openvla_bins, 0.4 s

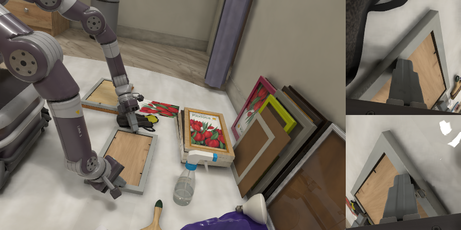R -170 219 844, 28 46 84, -59 78 -23, 0. L -166 59 1130, 29 95 -5, 60 -22 -77, 0. Camera 655, 18 -86 -48

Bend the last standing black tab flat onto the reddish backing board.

128 128 128 128 128 128 0 126 134 116 128 128 128 0
